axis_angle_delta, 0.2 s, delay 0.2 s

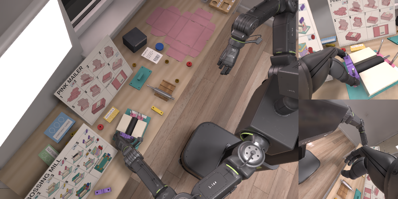R 303 -85 371, 0 -1 -100, -13 99 -1, 22, tips 13 22 105, 20 57 106, 5 57 105, -8 34 56, -18 33 50. L 559 360 79, 7 -49 -87, -99 -16 1, 71, tips 13 2 105, 20 -82 105, 6 -82 105, -8 -36 47, -18 -35 43. Base. Camera 348 515 1178, 19 -34 -92, -85 -53 2

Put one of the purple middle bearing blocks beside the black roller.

right position: 0.0 0.0 0.0; gripper: 2.2; thumb: 0.0 0.1 0.0; index: 0.0 -0.1 0.0; middle: 0.0 0.0 0.0; ring: 0.0 0.0 0.0; little: 0.0 0.0 0.0
left position: -0.1 -0.1 -1.1; rotation: 0.60 0.77 0.20 0.1; gripper: 5.7; thumb: 0.1 -2.1 0.1; index: -0.1 1.2 0.1; middle: 0.0 1.1 0.0; ring: 0.0 0.0 0.0; little: 0.0 0.0 0.0
